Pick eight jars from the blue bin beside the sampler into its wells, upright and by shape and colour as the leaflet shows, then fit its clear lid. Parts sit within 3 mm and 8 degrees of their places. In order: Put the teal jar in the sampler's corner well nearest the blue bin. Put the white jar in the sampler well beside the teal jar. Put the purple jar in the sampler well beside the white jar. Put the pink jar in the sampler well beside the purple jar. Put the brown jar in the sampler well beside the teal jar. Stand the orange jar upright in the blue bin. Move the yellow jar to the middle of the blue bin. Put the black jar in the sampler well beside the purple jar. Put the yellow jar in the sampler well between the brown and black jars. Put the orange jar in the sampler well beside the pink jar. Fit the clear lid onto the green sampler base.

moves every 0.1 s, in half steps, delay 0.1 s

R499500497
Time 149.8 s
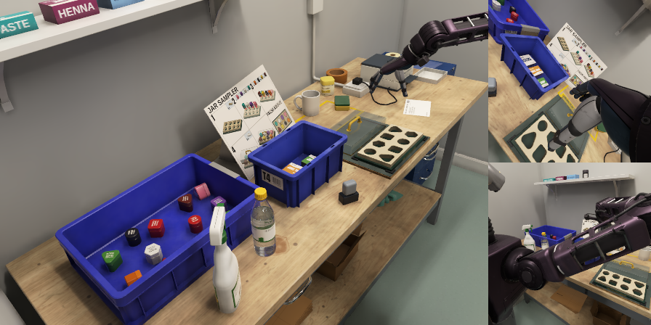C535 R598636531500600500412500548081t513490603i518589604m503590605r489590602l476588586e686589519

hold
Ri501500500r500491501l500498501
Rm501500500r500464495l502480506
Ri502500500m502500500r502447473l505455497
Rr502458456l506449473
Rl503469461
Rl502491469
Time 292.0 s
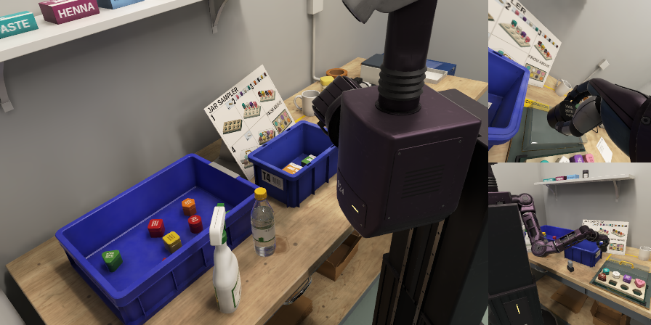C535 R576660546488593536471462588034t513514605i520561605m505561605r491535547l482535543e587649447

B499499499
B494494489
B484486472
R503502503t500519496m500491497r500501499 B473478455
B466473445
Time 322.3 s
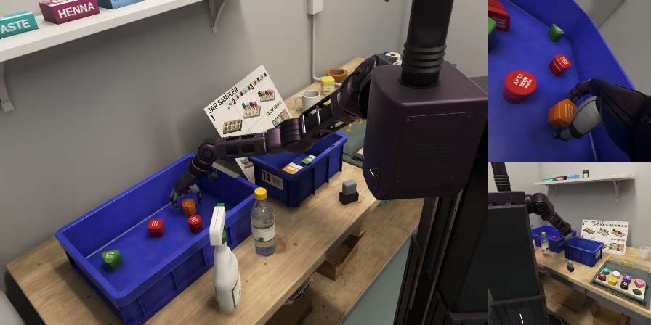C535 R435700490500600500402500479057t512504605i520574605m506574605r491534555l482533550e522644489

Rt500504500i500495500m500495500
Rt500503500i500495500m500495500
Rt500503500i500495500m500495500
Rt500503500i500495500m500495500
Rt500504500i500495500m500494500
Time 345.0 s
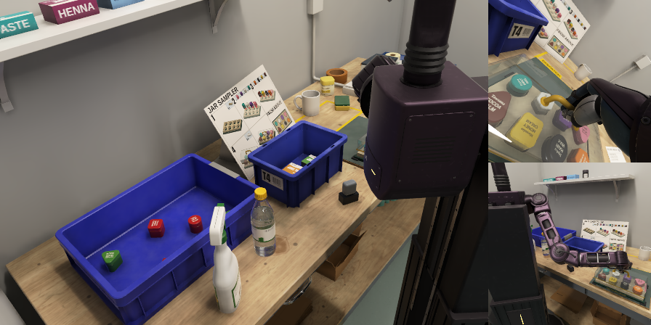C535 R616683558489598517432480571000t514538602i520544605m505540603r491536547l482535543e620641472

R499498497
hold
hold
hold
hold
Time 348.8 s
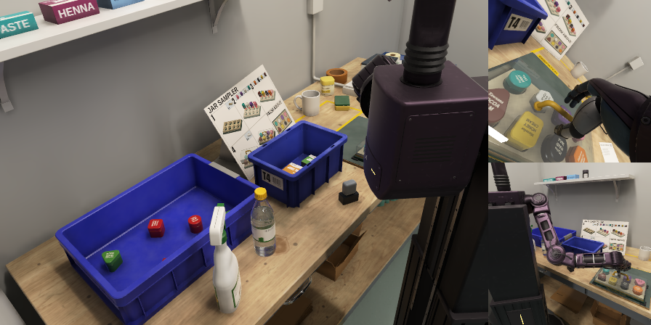C535 R616682557494597523434478572041t512509605i520562605m505562605r492534555l481534548e619644468

R479398461t500505499
R472418451t500503500l500500501
R474440451
R481464464499500502500l500499501
R489486482
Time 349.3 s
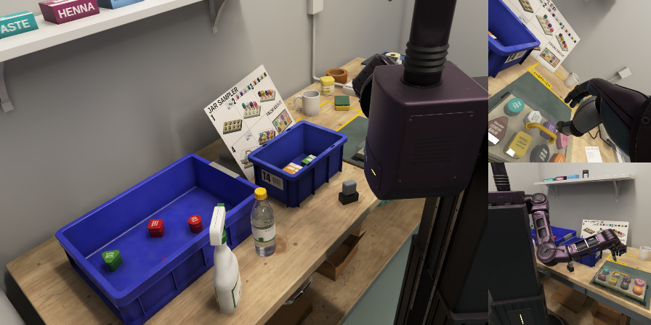C535 R611659548494597524434479572034t513515604i520562605m505562605r492533556l482533550e626637459

hold
hold
hold
hold
hold
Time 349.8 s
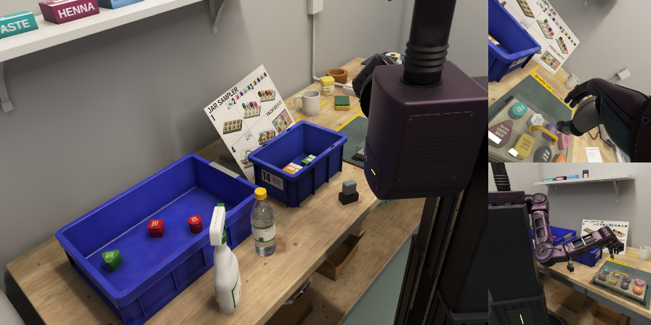C535 R610657546493597523435478573034t513516605i520562605m505562605r492533556l482533550e626637457

hold
hold
hold
hold
hold
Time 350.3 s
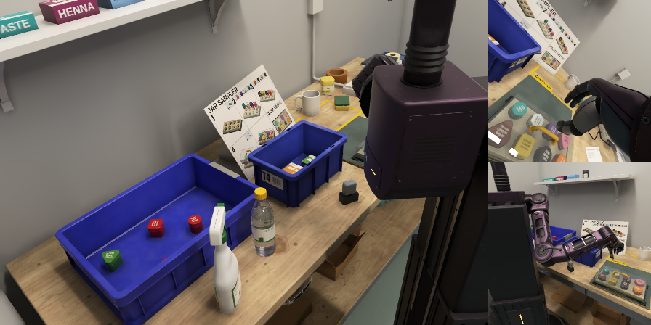C535 R610657546493597523435478573034t513516605i520562605m505562605r492533556l482533550e626637457

hold
hold
hold
hold
hold
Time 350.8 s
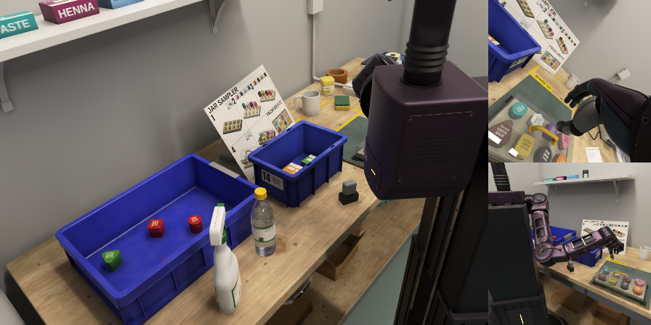C535 R610657546493597523435478573034t513516605i520562605m505562605r492533556l482533550e626637457

done
